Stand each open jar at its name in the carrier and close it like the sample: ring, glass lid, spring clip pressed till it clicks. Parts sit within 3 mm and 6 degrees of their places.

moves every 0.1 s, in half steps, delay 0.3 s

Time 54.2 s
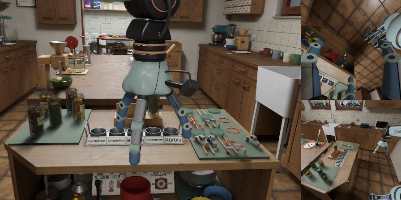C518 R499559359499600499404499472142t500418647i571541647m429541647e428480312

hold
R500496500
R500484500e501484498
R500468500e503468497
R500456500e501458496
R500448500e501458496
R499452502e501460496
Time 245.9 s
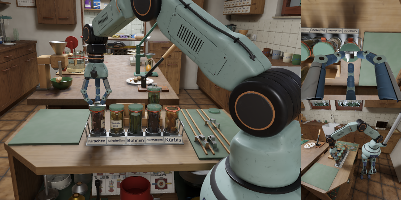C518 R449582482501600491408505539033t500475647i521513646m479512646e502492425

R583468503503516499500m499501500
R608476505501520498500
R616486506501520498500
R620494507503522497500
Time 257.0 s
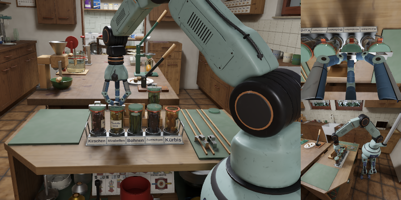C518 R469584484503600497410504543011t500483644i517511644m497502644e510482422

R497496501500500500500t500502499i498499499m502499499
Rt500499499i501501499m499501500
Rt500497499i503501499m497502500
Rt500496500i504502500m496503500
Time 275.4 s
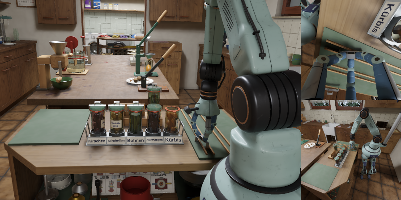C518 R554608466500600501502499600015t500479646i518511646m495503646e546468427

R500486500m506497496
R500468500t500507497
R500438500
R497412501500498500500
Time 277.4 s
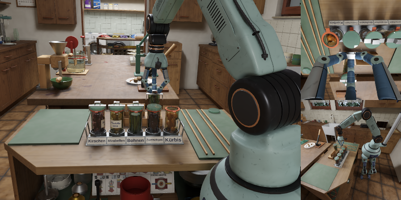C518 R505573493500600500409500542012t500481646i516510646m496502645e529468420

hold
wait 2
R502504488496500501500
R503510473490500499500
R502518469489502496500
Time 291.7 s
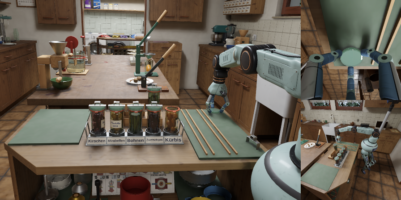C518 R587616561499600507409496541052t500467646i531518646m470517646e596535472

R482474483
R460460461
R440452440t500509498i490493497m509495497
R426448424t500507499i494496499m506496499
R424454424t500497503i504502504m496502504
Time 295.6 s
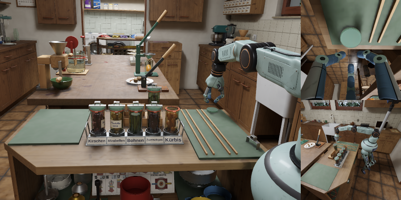C518 R584607574497596527409487538031t500478647i521512647m479512647e595534472

Rt500499500i499500500m501499500
Rt500497502i502501502
hold
R502502501
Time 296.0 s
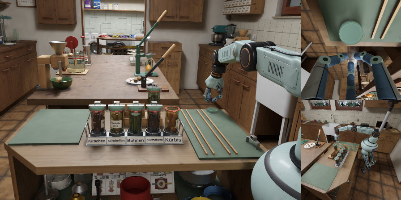C518 R583607576497595531409484538014t500485645i513508645m486508645e595533472

R502510501
R500520500
R500526500
R500528500
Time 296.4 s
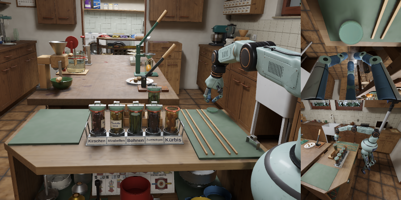C518 R584607576497595531409484538018t500482647i515508647m485508646e595533472

R501524496
R501518490
R502510482
R501502477
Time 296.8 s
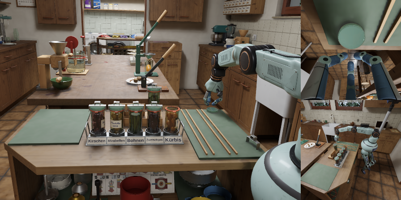C518 R584612576497595531409485538019t500482647i515509647m485508646e595536472

R502498475
R503500473
R503500473
R502498475
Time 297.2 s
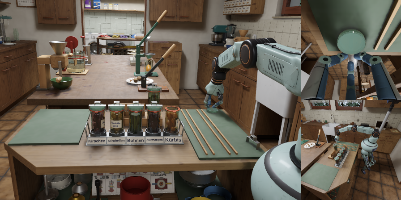C518 R584615573497595531409484538019t500482647i515509647m485508646e594528471

R501484484i501500500
R502470494
R502466501
R501468504
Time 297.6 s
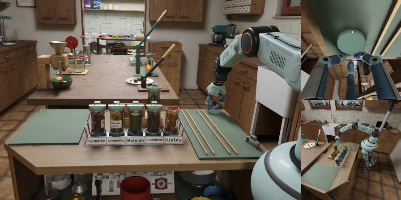C518 R585615568497595531409484538019t500482647i515509647m485508646e593519469

R499480504
hold
hold
hold
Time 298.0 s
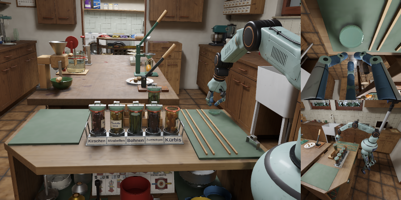C518 R585608567497595531409484538019t500482647i516509647m485508646e593515468

R501490496496500501500
R501480490492502499500t500495500i504503500m495503500
R501480479482502498500t500483500i515509500m485509500
R501486466472500497500t500477500i520512500m480512500
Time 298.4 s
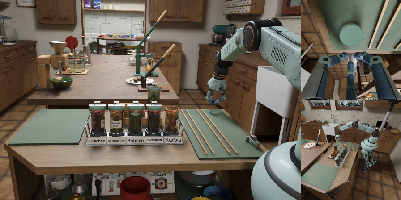C518 R585607567497595530409485538019t500482647i516509647m485508646e593514468

R504494463467500497500
R504498463469502498500
R504500470475502498500
R503500480484500499500
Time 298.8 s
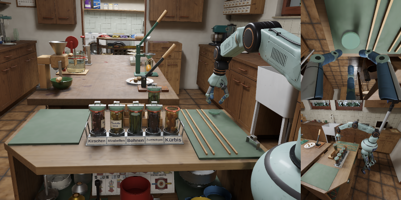C518 R585603562498599516409492540056t500463647i531518647m469518647e594516468

R501502490
R499502496496500499500
R500500500
hold
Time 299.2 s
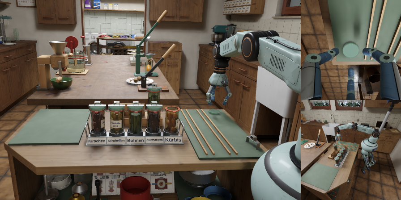C518 R586603556499600500409499542068t500458647i536521647m464521647e594524470

hold
hold
hold
R499512504
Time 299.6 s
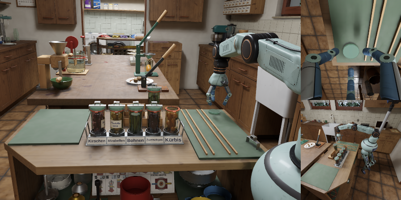C518 R586603555500600499409500542068t500458647i536521647m464521647e594525471

R500528506502500501500
R499546508
R499554508
R500550506
R499532504
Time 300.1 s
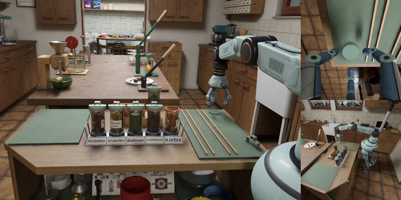C518 R586607556500600500409500542068t500458647i536521647m464521647e595528471

R499516502
hold
hold
Rt500506500i496497500m504498500
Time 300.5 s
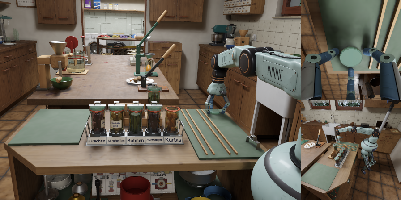C518 R585616557500600500409500542068t500458647i536521647m464521647e595538472

hold
Rt500506500i496497500m504498500
Rt500506500i495498500m504497500
Rt500506500i495498500m504497500
Rt500501499i499500500m504497500
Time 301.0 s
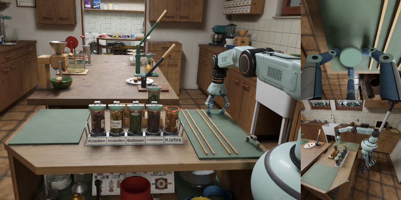C518 R586616557500600500409500542062t500462647i534520647m466520647e595538472

Rt500504499i496497499m504498499
Rt500509497i490494497m509495497
Rt500514496i485492495m514492495
R500502500i485492495
R500502500
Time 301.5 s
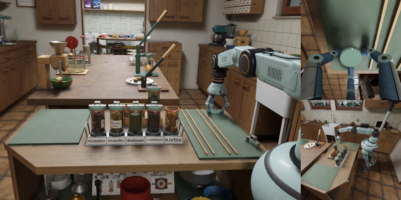C518 R586616557500600500409500542056t500464647i532518647m469518647e595538472

Ri486491496
hold
hold
R494490494
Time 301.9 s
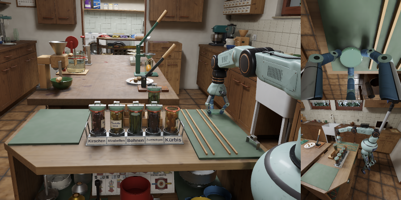C518 R586616557500600500409500542054t500466646i531518646m470518646e595538472

R484474486
R463458466
R443452445
R429450429
R424452426
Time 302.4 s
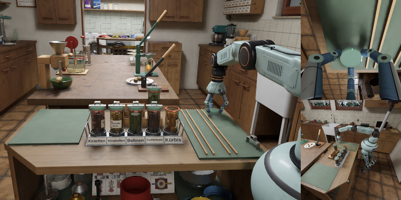C518 R583613555500600500409500542054t500466646i531518646m470518646e594532472

R419454422
R419456422
R419458422
R419458422
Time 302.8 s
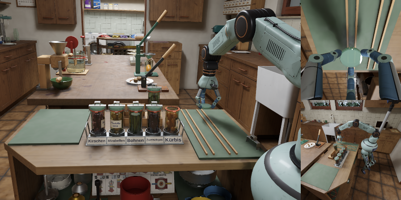C518 R568602540500600501409499542054t500466646i531518646m470518646e584507463

R419460422
R419460422
R417458421
R419458422
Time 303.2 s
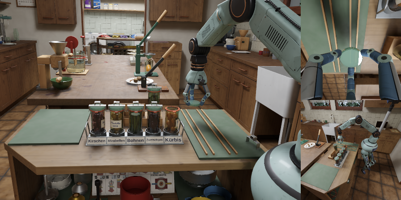C518 R550593523500600501409499542054t500466646i531518646m470518646e574491451

R423460423
R430464432
R448474449
R467484468
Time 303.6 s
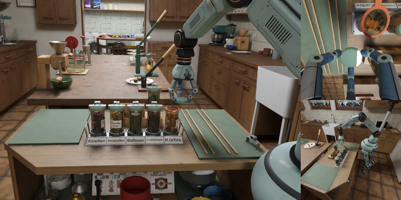C518 R533584506500600501409500542054t500466646i531518646m470518646e566482438

R484490486
hold
hold
hold
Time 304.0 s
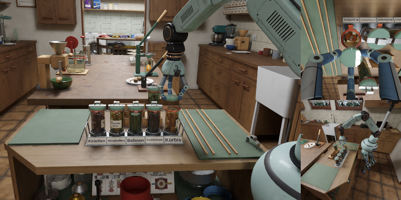C518 R523579496500600501409500542054t500466646i531518646m470518646e562477429

hold
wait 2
R504506489
R506512477
R507516462
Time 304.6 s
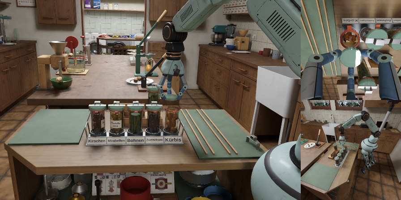C518 R523579496500600500409500542054t500466646i531518646m470518646e562477429

R507522454499498502500
R506524464
R504522482
R501520496
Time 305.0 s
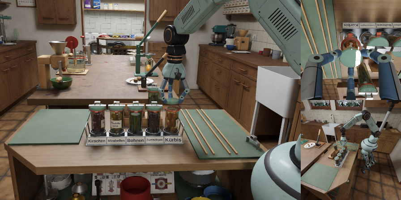C518 R524582490500600500409500542054t500466646i531518646m470518646e562475427

R500514500
R500506500
hold
hold
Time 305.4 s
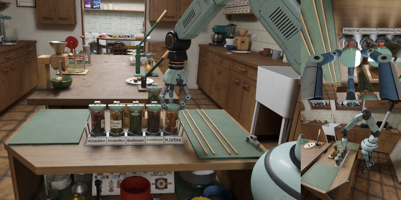C518 R524587487499600500409499541054t500466646i531518646m470518646e562474425

R500506500t500506499i493496498m507495498
Rt500499500i499500500m501500500
Rt500498500i502501500m498501500
Rt500496500i504502500m497502500
Rt500496500i504502500m496502500
Ri502501500
Rt500498500
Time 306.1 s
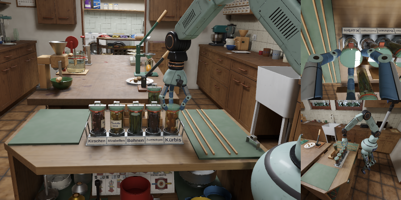C518 R524587487499600500409499541057t500464647i532519646m469519646e562475425

hold
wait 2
R500484500
R505468497500504500500
R530452493500516500500
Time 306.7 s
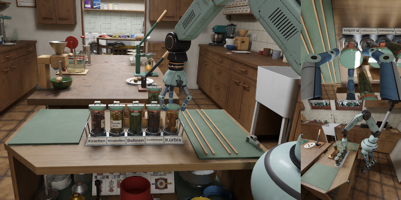C518 R524587487499600500409499541065t500460647i535520646m465521646e562475425

R560448486500528500500t500506500i495497500m505497500
R587468481500542500500t500512500i490494500m510494500
R604496478498552499500t500512500i490494500m510494500
R611516476498556499500t500501500i499499500m501499500
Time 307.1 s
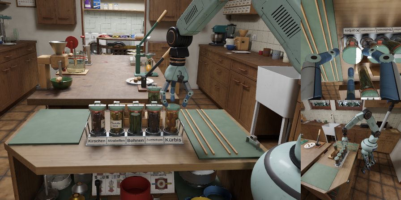C518 R527581486499600500411499546065t500459647i535520646m465521646e564471423

R611524476499556497500t500510497i488493496m512493496
R607530477499552497500t500504500i496498500m504498500
R605534476499552497500t500512496i486492495m514492495
R608538475498554499500t500498501i502501502m498501502
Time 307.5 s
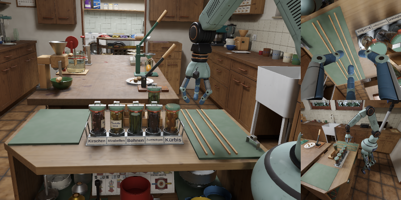C518 R548579482499600500433499574044t500470647i526515647m474515646e575463417

R607536477500554500500m497502502
R609536478501554498500
R607536477499552497500
R603534478499550497500
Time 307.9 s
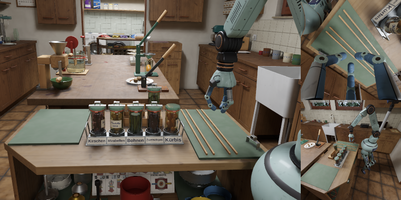C518 R571586476499600500467500595024t500479644i517510644m483510644e584460417

R594532479501546498500
R571524484501534498500
R543516491501522498500
R518508496
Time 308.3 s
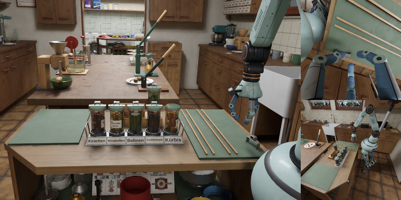C518 R594593471499600500506501600035t500474646i522513647m478513647e594460421

hold
hold
hold
hold
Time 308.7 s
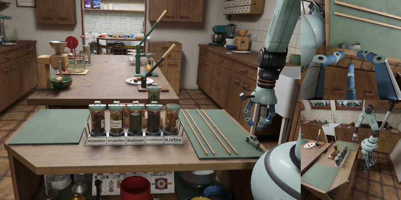C518 R605597469499600500524500597035t500474646i522513647m478513647e599460423

hold
hold
R500510500500502500500
R500522500
R500538500498502499500
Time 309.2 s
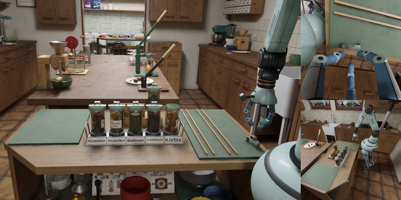C518 R605597469500600500524500597035t500474646i522513647m478513647e599460423

R500550500
R500544500500502500500
R500528500
R500512500
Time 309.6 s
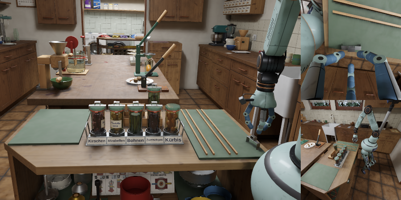C518 R605602469500600500525500597035t500474646i522513647m478513647e599463427

hold
hold
Rt500504500i495497500m504497500
hold
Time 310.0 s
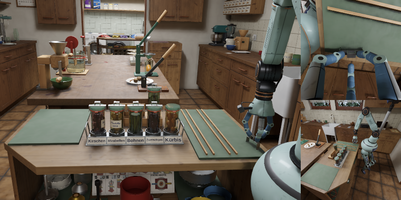C518 R605608469500600499526501597035t500474646i523513647m478513647e599466433

Rt500504500i495497500m504497500
Rt500504501i495497500m505497500
Rt500504500i495497500
Rt500499500i499500500m505498500
Ri500500499m505497500
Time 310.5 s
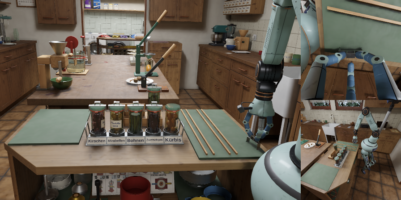C518 R605608469500600500526500597027t500478646i518510647m481510647e599466433

Rm505497500
Rm505497500
Rm505497500
Rm505497500
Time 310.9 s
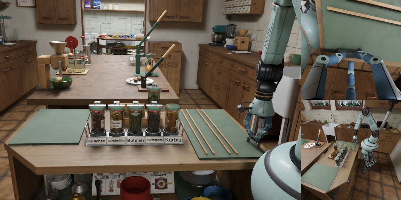C518 R605608469500600500526500597022t500478647i517510647m487508647e599466433

Rm505497500
Rt500504499i496497499m504498498
Rt500507497i491494496m507496495
Rt500509497i489493495m508495494
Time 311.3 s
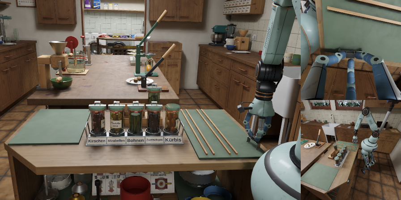C518 R605608469500600500526500597018t500477647i517510647m493504647e599466433

Rm506496495
Rt500505498i494495497m503499498
hold
hold
